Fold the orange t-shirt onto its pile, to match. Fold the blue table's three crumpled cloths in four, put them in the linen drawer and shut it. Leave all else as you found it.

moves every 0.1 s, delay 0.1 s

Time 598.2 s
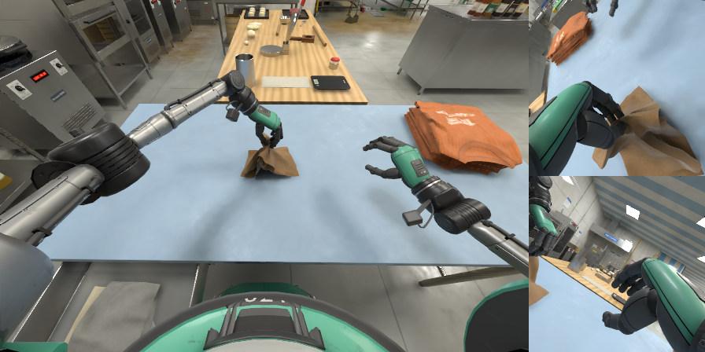C553 R573593336468562572482421559041t515519625i521574626m504575626r488575622l473577610e616563209 L501602365500600500400500507002t516458622i521441625m504442624r487444622l472442610e432553300 E500548

L496474495e490488502
L496475494500502500500t500490497m500503500
L496476493500502500500m500503499
L495477493500502500500i499508497r500501500l500501500
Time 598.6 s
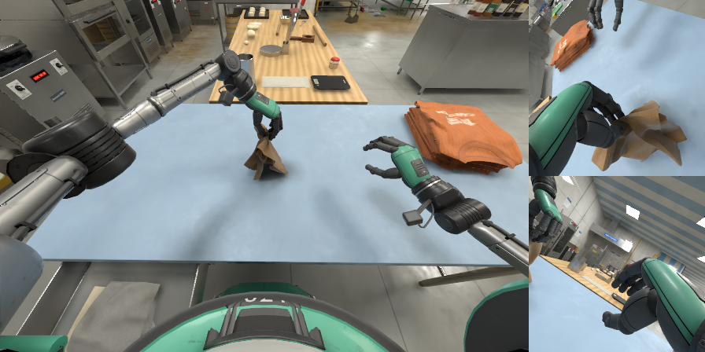C553 R573593336468562572482421559041t515519625i521574626m504575626r488575622l473577610e616563209 L500591362500600500400500510001t516457622i521441625m504442625r487445622l472443610e428549301 E500548

L495478493t501490496i499509497m501503499r500502500
L495480493499501500500l500501500
L496483494499502500500
L496484495m500504499
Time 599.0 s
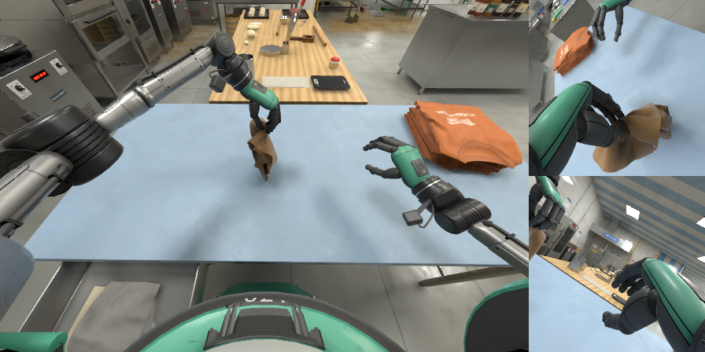C553 R573593336468562572482421559041t515519625i521574626m504575626r488575622l473577610e616563209 L498583360500600500401500512001t516457622i520441625m505442625r487446622l472444610e425547300 E500548

L497487495
L497489495t501489496l500501500
L498493497500501500500
L499495498i500510497
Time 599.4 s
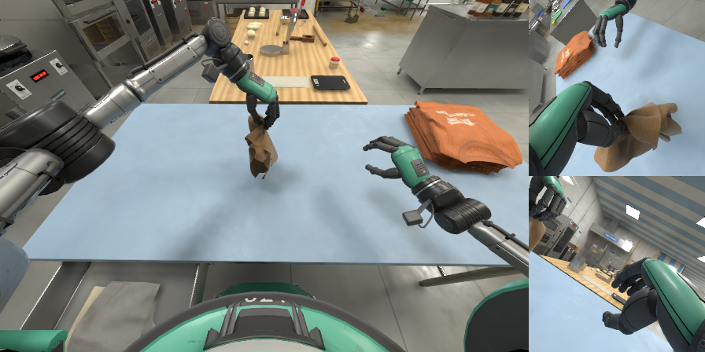C553 R573593336468562572482421559041t515519625i521574626m504575626r488575622l473577610e616563209 L496578358500600500401500513001t516457623i520441625m504442625r487446622l472444610e422545300 E500548

hold
L499499500
Lm500504498r500501500
hold
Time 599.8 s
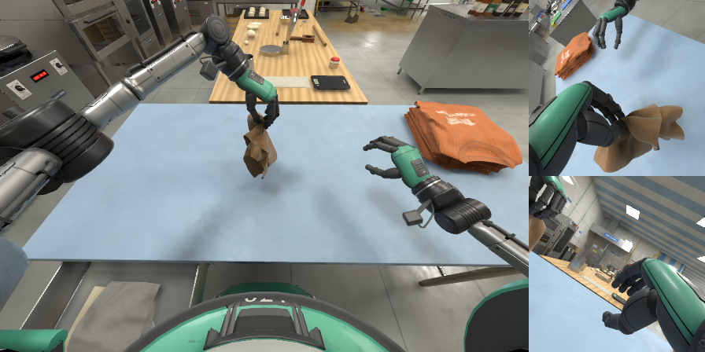C553 R573593336468562572482421559041t515519625i521574626m504575626r488575622l473577610e616563209 L496577358500600500401500514001t516457623i521441625m504442625r487447622l472445610e422545300 E500548

Ll500501500
hold
hold
hold
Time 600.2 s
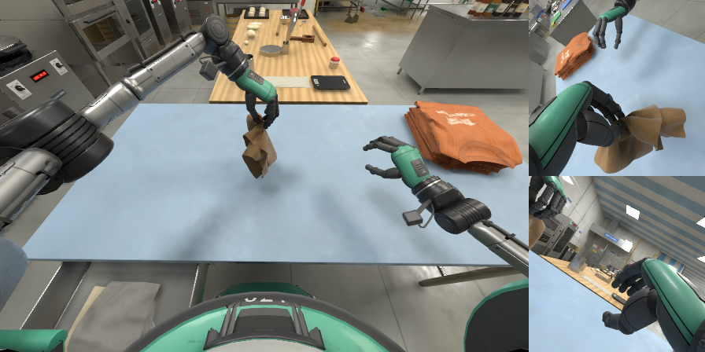C553 R573593336468562572482421559041t515519625i521574626m504575626r488575622l473577610e616563209 L496577358500600500401500513001t516457623i521441625m504443625r487447622l472446610e422545300 E500548

hold
hold
hold
hold
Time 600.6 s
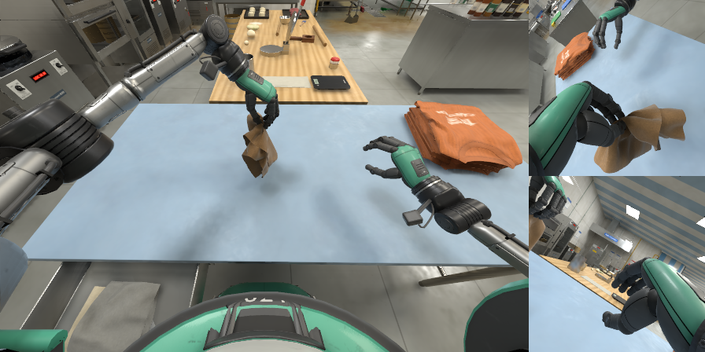C553 R573593336468562572482421559041t515519625i521574626m504575626r488575622l473577610e616563209 L496577358500600500401500514001t516457623i521441625m504443625r487447622l472446609e422545300 E500548

hold
hold
hold
hold
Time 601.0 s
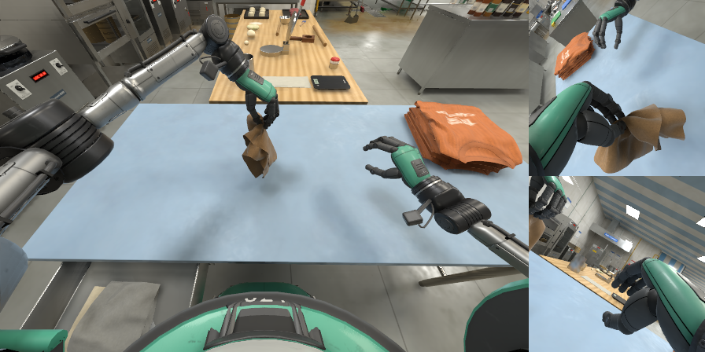C553 R573593336468562572482421559041t515519625i521574626m504575626r488575622l473577610e616563209 L496577358500600500401500514001t516457623i521441625m504443625r487447622l472446609e422545300 E500548

hold
hold
hold
hold
R498500500500500501500 L500499500
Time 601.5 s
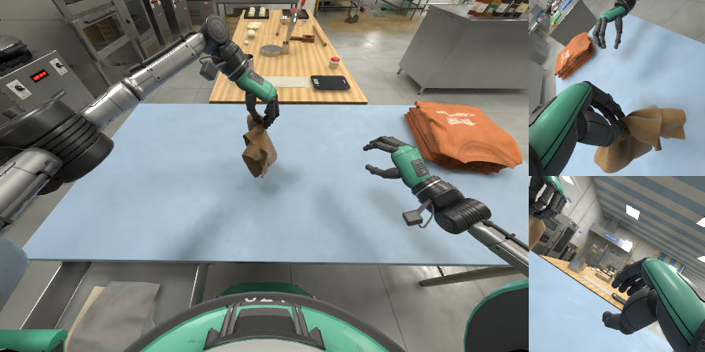C553 R573593336468562572482421559041t515519625i521574626m504575626r488575622l473577610e616563209 L496577358500600500401500514001t516457623i521441625m504443625r487447622l472446609e422545300 E500548

R497501500499501503500
R495501500499501504500 L500498501
R494501500498501504500t500501500l500499500 L499497501
R493501500498502505500 L499496502
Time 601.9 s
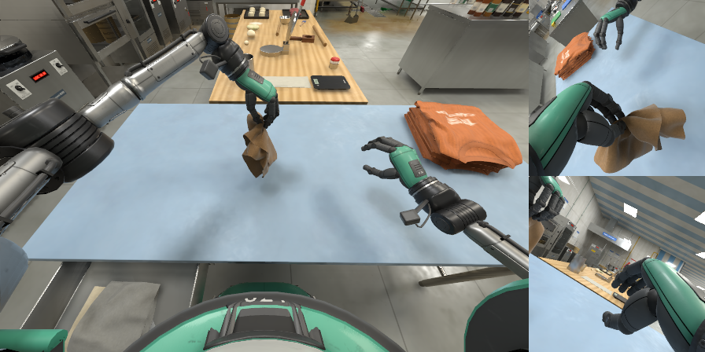C553 R571593336466561571486422561041t515519625i521574626m504575626r488575622l473577609e614566209 L496577358500600500401500514001t516457623i521441625m504443625r487447622l472446609e422544300 E500548

R493502500498502506500 L499496502
R492502500498502507500 L500496502
R490502500497502508500i500499500m500499500r500499500 L499495502
R488503500497503508500 L499495503
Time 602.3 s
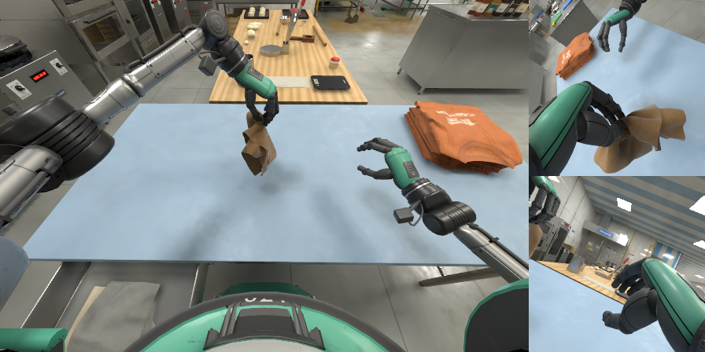C553 R568594336463560571495423563040t515519625i521574626m504575626r488575622l473576609e611570208 L496576359500600500401500514001t516457623i521441625m504443625r487447622l472446609e423544300 E500548

R488503500497503509500 L499495503
R488503501496503509500 L499494503
R487503501496503510500t500501500r500499500l500499500 L498493503
R486503500496503510500 L499493503
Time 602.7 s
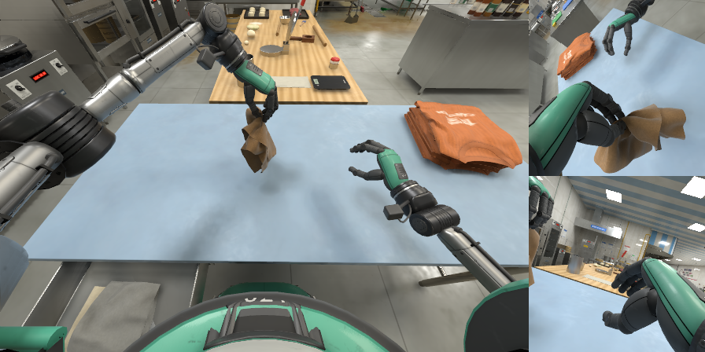C553 R562595337457558569509427567039t515520625i521573626m504574626r488574622l473576609e602580206 L495573360500600500401500514001t516457623i521441625m504443625r487447622l472446609e424542301 E500548

R486504500496503511500i500499500m500499500 L499493504
R486504500496504511500 L498493504
R485504500496504511500t500501500 L498493504
R484504500496503511500 L498493504
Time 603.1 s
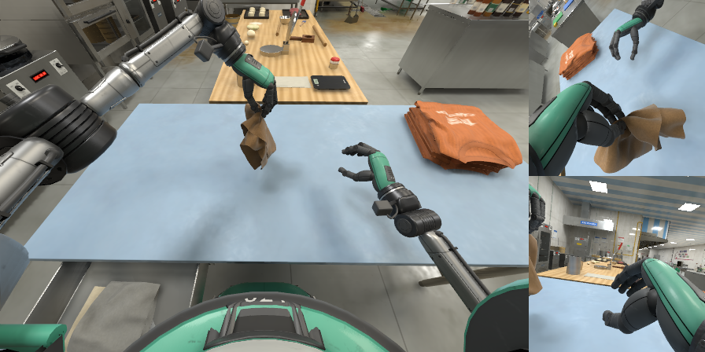C553 R556597337452555568525434571038t515520625i521573626m504573626r488574622l472576609e590590205 L495570362500600500401501514001t516457623i521441625m504443625r487447622l472446609e426540302 E500548

R484504501496503512500r500499500l500499500 L498493504
R484504501496504512500 L499493504
R484504500496504512500 L499492504
R484505500495504512500 L498492504e503491501
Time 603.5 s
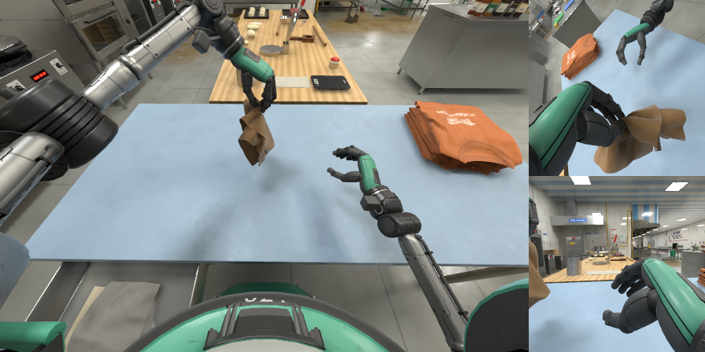C553 R549599337446550568539443572037t515521625i521573626m504573626r488573622l472575609e576596204 L494567364501600500401501514001t516457623i521441625m504443625r487447622l472446609e428538302 E500548

R484505500495504512500t500501500i500499500m500499500 L498493504
R484504500496504512500 L499493504
R484504500496503512500r500499500l500499500 L499493504
R485504501496503512500 L499492504
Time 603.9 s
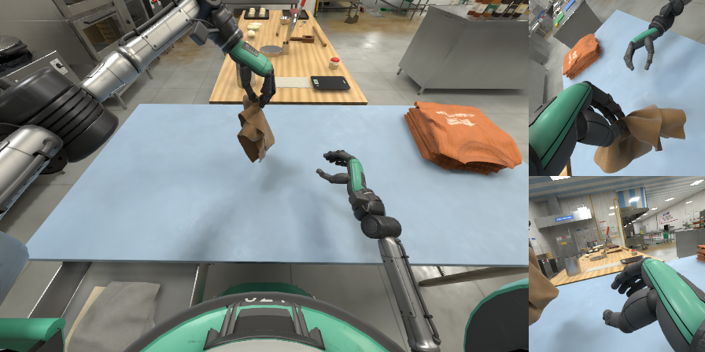C553 R542601337441544568552457573035t515521625i521572626m504572626r488572622l472575609e561600203 L494565366501600500401501514001t516457623i521441625m504443625r487447622l472446609e429535303 E500548

R485504501495504511500 L498492504
R485504500495504511500e470501499 L498493504
R486503500496503510500e482500499 L498494504
R492503500498502506500e501500499 L500496502
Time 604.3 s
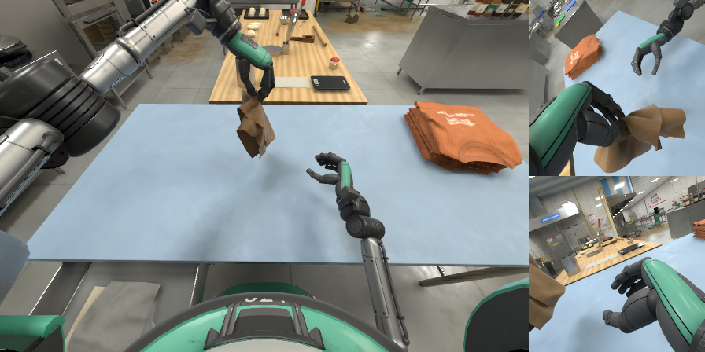C553 R536602338438539569562471573035t515522625i521572626m504572625r488572622l472574610e549600203 L493562367501600500401501514001t516457623i521441625m504443625r487447622l472446609e432533303 E500548

Re518500500
Re526500501
Re526500502
Re525499502 L499500500
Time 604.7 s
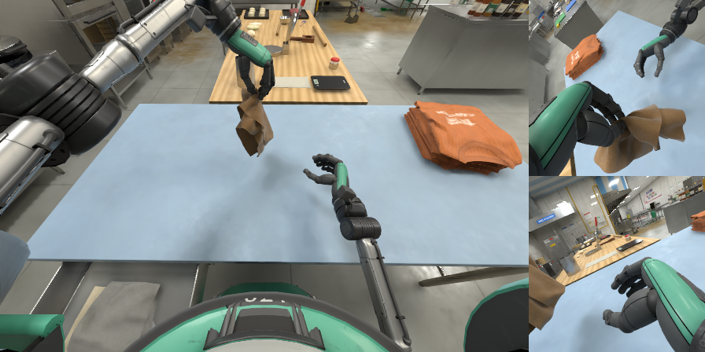C553 R535603338438538569563472572035t515522625i521572626m504572625r488572622l472574610e554600203 L493561367501600500401501514001t516457623i521441625m504443625r487447622l472446609e432533303 E500548

Re524498503
Re524498504
Re525497505
Re525496505
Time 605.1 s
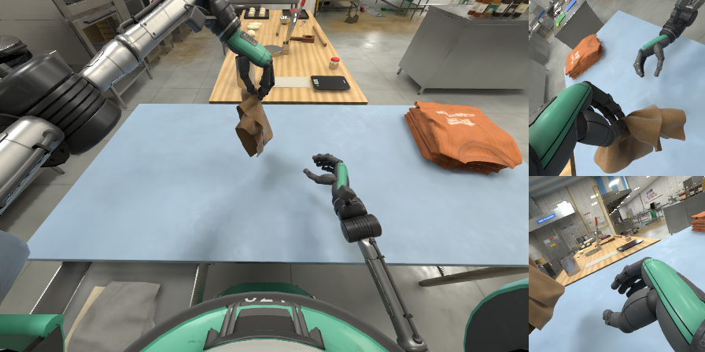C553 R535602338438538569563472572035t515522625i521572626m504572625r488572622l472574610e567599205 L493561367501600500401501514001t516457623i521441625m504443625r487447622l472446609e432533303 E500548

Re526495506
R499500500499500502500t500501500i500499500m500499500e521496507 L500499500
R494501500498501505500e504500504 L499497502
R489503500497503508500e488504501 L499494503
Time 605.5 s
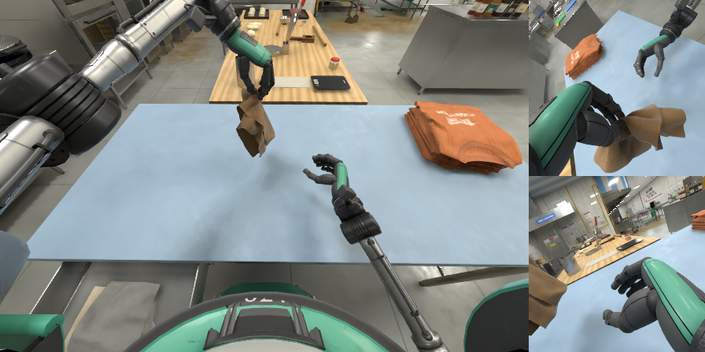C553 R534603338437537569564475572034t515522625i521571626m504571625r488572622l472574610e574598207 L493561368501600500401501514001t516457623i521441625m504443625r487447622l472446609e432532303 E500548

R487504500497503509500 L499494503
R487503500497503509500l500499500 L499494503
R488503500497503509500 L499494503
R489503500497502508500 L499495502
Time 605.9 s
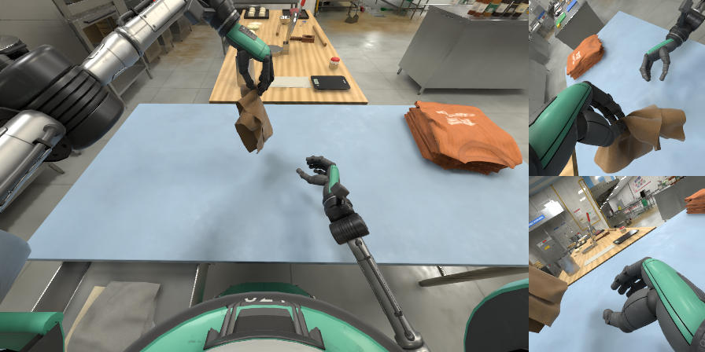C553 R529604338436531570570487570034t515522625i521571626m504571625r488572622l472573610e566600206 L492558369501600500401501514001t516457623i521441625m504443625r487447622l472446609e435530304 E500548

R490503500497502507500 L499496502
R492502500497502506500t500501500r500499500 L499496502
R493502500498502506500
R494501500498501505500e496501501 L500498501
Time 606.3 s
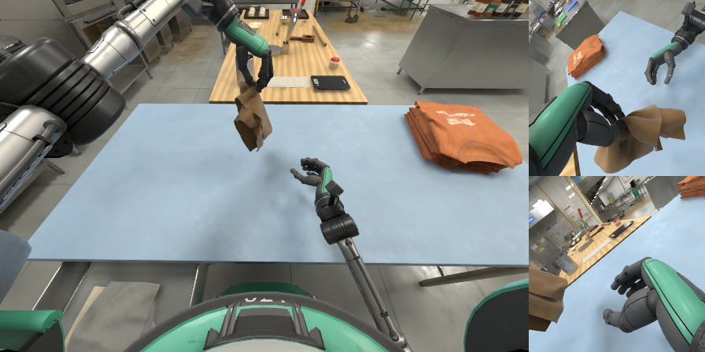C553 R525605338435527571573497568033t516523625i521571626m504571625r488571622l472573610e560601206 L492557370501600500401501514001t516457623i521441625m504443625r487447622l472446609e436529304 E500548

R495501500499501503500e502500502 L500498501
R497501500499501502500e502500502 L500498501
Re500500501
hold
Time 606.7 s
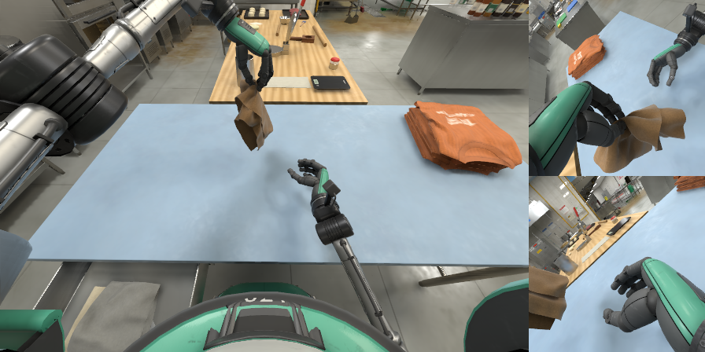C553 R523606338435526571574500567033t516523625i521571626m504571625r488571622l472573610e560601207 L492557370501600500401501514001t516457623i521441625m504443625r487447622l472446609e437528304 E500548

hold
R500499500
hold
hold
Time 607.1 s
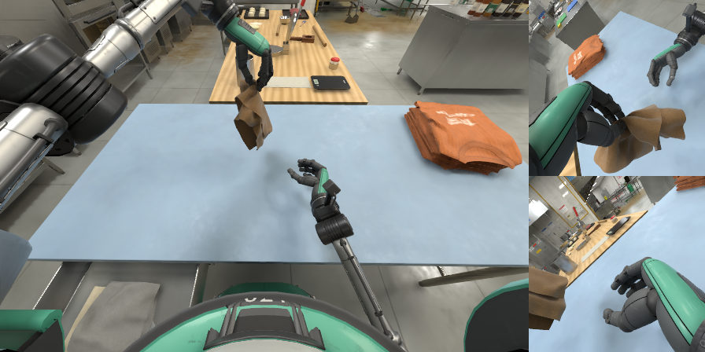C553 R523605338435526571574500567033t516523625i521571626m504571625r488571622l472573610e560601207 L492557370501600500401501514001t516457623i521441625m504443625r487447622l472446609e437528304 E500548

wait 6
L500499500500499501500
Re505500502
R499499501e507500503 L500499499500497500500
Ri500499500m500499500e505500504 L500500499500496500500
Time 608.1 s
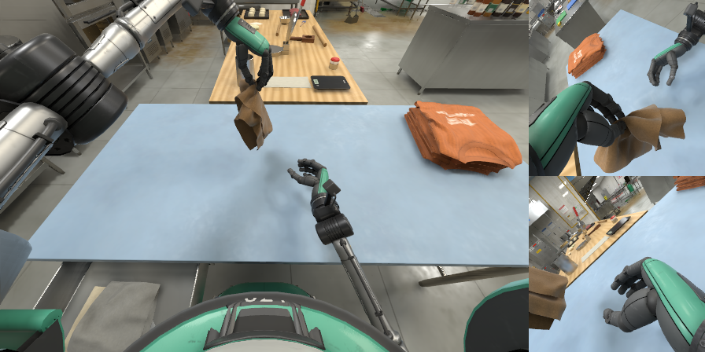C553 R523605338435526571574500567033t516523625i521571626m504571625r488571622l472573610e562601208 L492556370500600500401500512001t516458623i521441625m504443625r487447622l472446609e436529304 E500548

R499499501500501501500e504501503 L499500500500495500500
R499499501e504501503 L500500500500494499500
R499498502501501500500e504501504 L500500500500493499500
R499498503l500499500e503500504 L500499499500492500500
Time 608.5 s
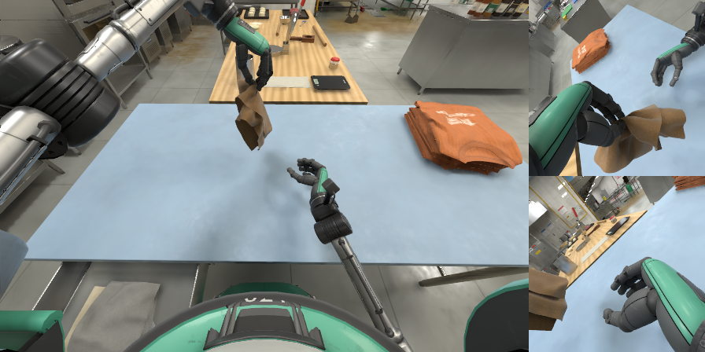C553 R523605339435526572575501567032t516523625i521570626m504570625r488571622l472573610e564601209 L492556370501600500400501504001t516458623i521441625m504443625r487447622l472446609e432530303 E500548

R499498503500501500500e503501505 L500500499500491500500
R499498502e503501505 L500499500500490500500
R498498502501501500500e503501505 L500500500500489500500t501488495
R499498503501501500500t499501500r500499500e502501505 L500499500500488500500
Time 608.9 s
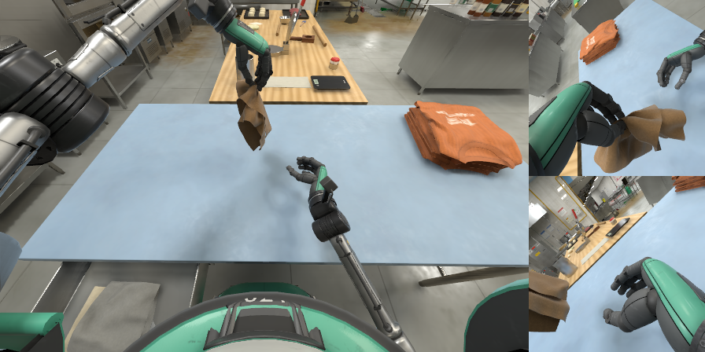C553 R523604340436525573575500566032t516523625i521570626m504570625r488571622l472572610e565602211 L492556370500600500400500490001t516458623i521441625m504443625r487447622l472446609e427531302 E500548

R499498503500501501500e502501505 L500500499500488500500
R498498503500501501500i500499500m500499500l500499500e502501506 L500500499500488500500
R498497503t500501500e499501505 L500500500500487500500
R499498503501502500500e497501504 L500500500500487500500
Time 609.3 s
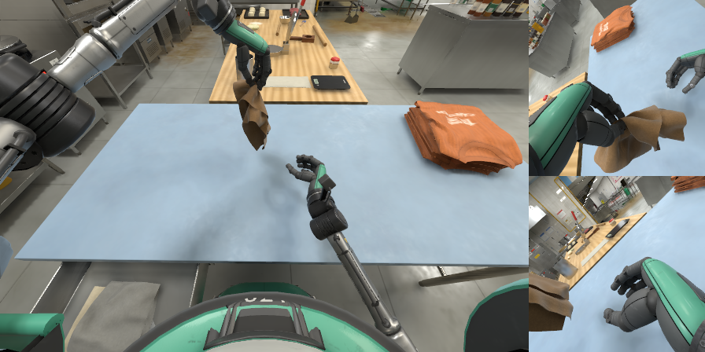C553 R522603342437524574576501564030t515524625i521569626m504569625r488570622l472572610e565602213 L492556370500600500404500472001t516457623i521441625m504443625r487447622l472446609e422532301 E500548

R499498504 L500499499500487500500
R498498504r500499500e500501506 L500499500500486500500
R498497504500501501500e502501507 L500499500500486500500
R499497503500502501500e503501507 L500500500500487500500
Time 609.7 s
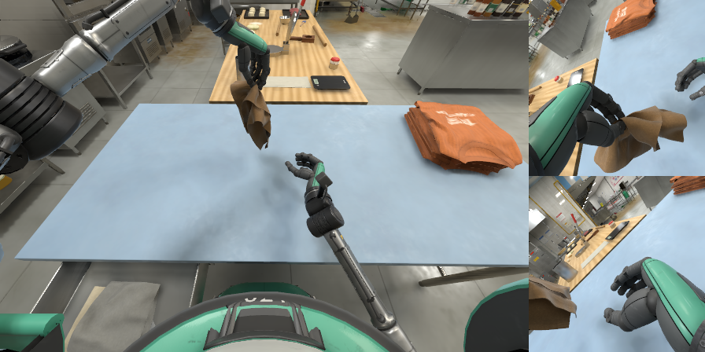C553 R521603343439523575578500563029t515525625i521569626m504569625r488569622l472571610e565603215 L492556370500600499411500453001t516457623i521441625m504443625r487447622l472446609e418532300 E500548

R498497503e503500507 L500500499500487500500
R498497503501501500500t500501500i500499500m500499500l500499500e502500506 L500500499500487500500
R499498503501501500500e500501505 L500499500501487500500
R499499503500501500500e497502504 L501499500501487500500
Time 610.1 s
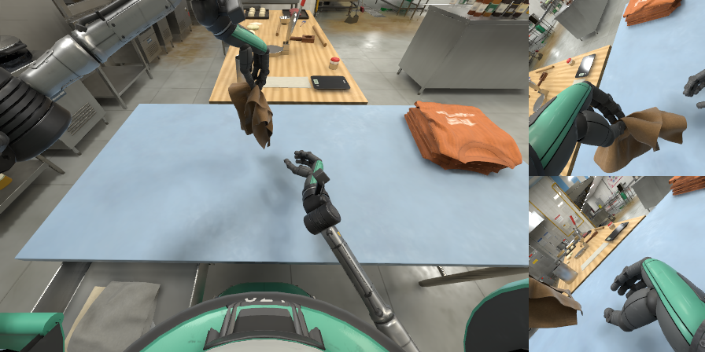C553 R521602345440522577579500561029t515525625i521568626m504569625r488569622l472571610e566603218 L492557370500600500422500437000t515457623i521441625m504442625r487447622l472446609e415532299 E500548

R498498504500501500500e495501503 L500499500500488500500
R498497503500502500500r500499500e496501503 L500499500500489500500
R498498503e499501504 L500500500500489500500
R499498503501501501500e503501505 L500500499500489500500
